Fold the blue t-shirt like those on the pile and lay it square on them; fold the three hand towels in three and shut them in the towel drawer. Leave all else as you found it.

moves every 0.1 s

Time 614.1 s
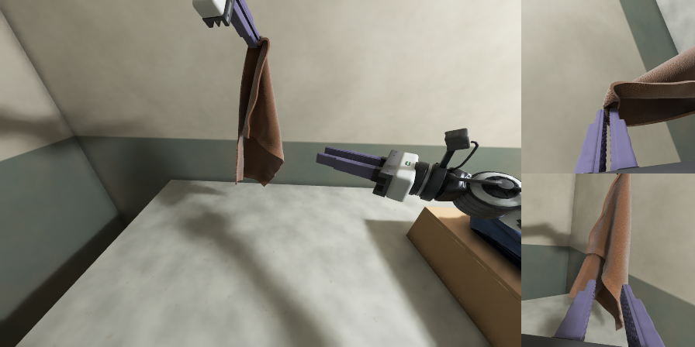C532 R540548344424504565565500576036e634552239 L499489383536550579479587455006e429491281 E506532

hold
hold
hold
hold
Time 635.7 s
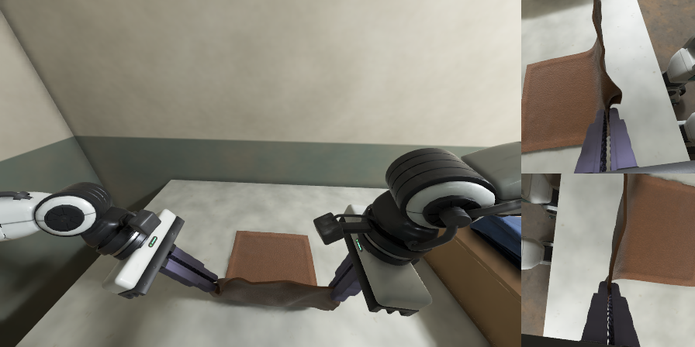C532 R538596287492599508509492599003e608500257 L477602293558582501492507401006e372535259 E506532

R499527489493500501500e496510513 L499528487494500501500
R500519492495500501500 L499520492496500500500
R500510496 L499510495
hold
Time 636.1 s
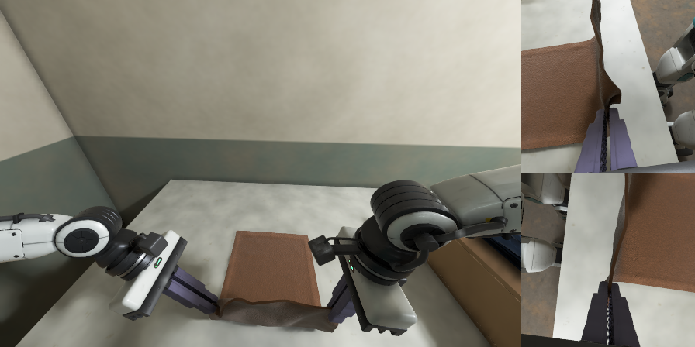C532 R537605283491600501508500600003e606503261 L477611289557582495492500400006e372538260 E506532

hold
hold
hold
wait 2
E499501
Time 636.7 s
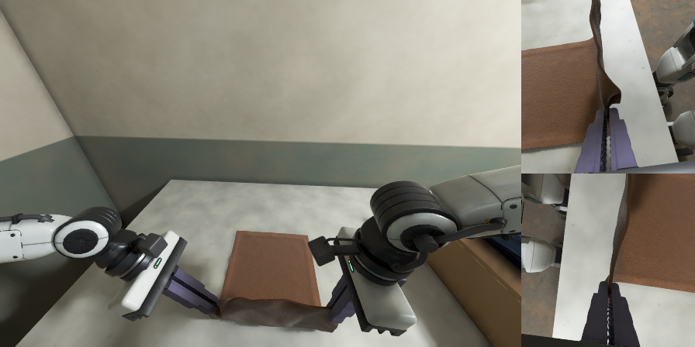C532 R537605283491600501508500600003e606503261 L477611289557582495492500400006e372538260 E506532

E495516
E487540
E480562
E478565
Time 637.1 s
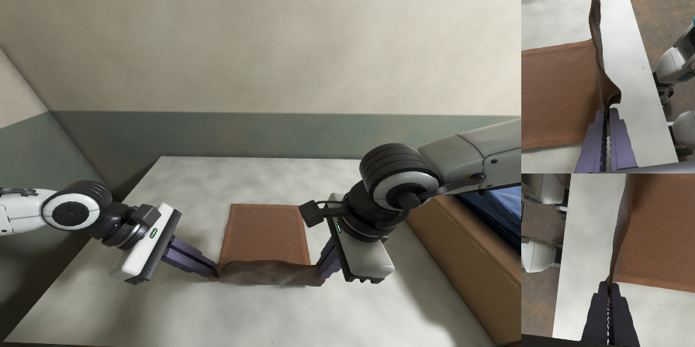C542 R534601286491600501503500600003e604499268 L473606288557582499498500400006e370533254 E502542

E484547
hold
hold
hold
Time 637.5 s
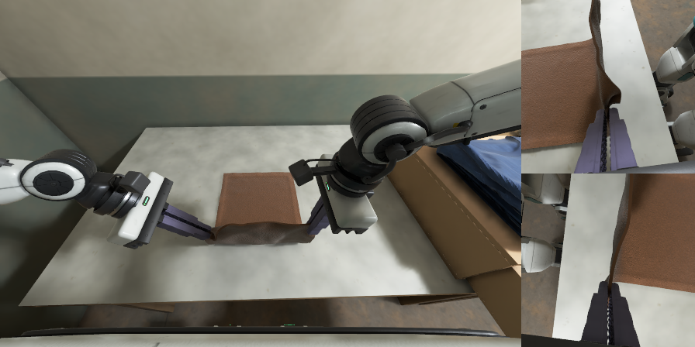C549 R531598289491600500498500600003e602496274 L470603288557582501502500400006e369530249 E500549

hold
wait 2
R500503502497500500500 L500503503498500500500e504496507
R500507505495500500500 L499507506495500500500
R500510510493500500500 L499510509493500500500
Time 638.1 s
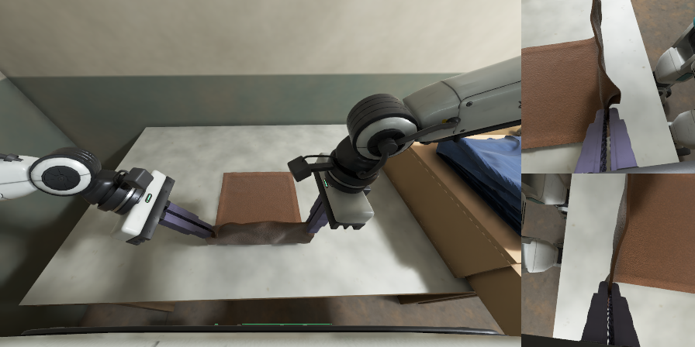C549 R531598290491600498498502600003e602498276 L470604290557582499502498400006e370529252 E500549

R500512513491500500500 L499512510491500500500
R500512514491500500500 L499511511491500500500
R500511515492500500500 L500510512492500500500
R499509516492500500500 L499509511492500500500
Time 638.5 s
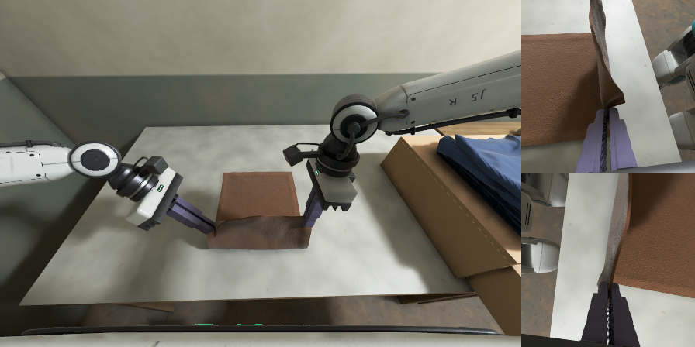C549 R531604296491598483498517599003e600505281 L470610294557581487502483401006e375530260 E500549

R499509516492500500500 L499508512492500500500
R500510516492500500500 L500508512492499500500
R500511515493500499500 L500508511492499500500
R500512515493500499500 L500509511492500500500
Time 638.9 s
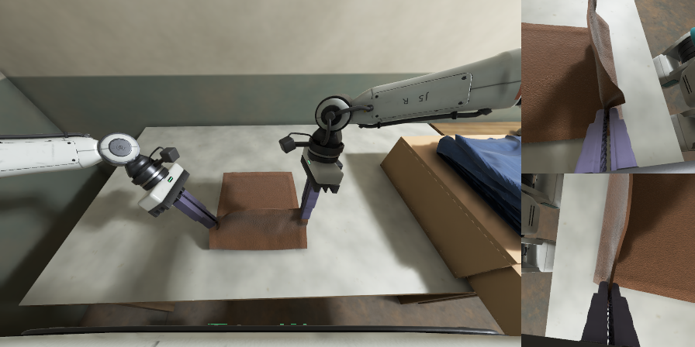C549 R531608303492595471498529596003e595513287 L470613300558579477502471404006e379532268 E500549

R499512515492500500500 L500509511492500499500
R500513514492500500500 L500510511493500499500
R500513513493500500500 L500510511493500500500e514506516
R499513513493500500500 L499510510493500500500e515507517
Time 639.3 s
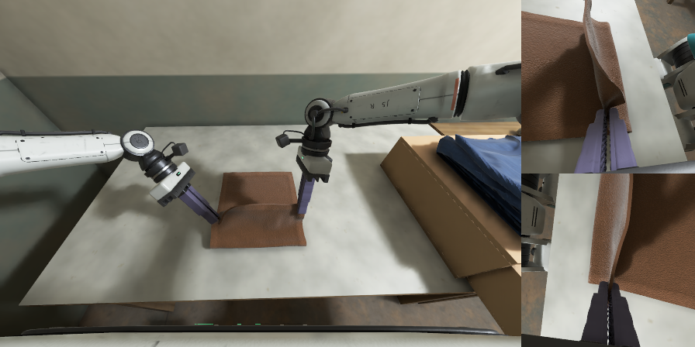C549 R531614309492591459498541591003e589521293 L470618305558575468501459409006e385536275 E500549

R500514512493500499500 L499511509493500500500
R500516511493500499500 L500511508493500500500
R500516511494500500500 L500511508494500501500e512518510
R500517511494500500500 L500512508494499501500e511518508
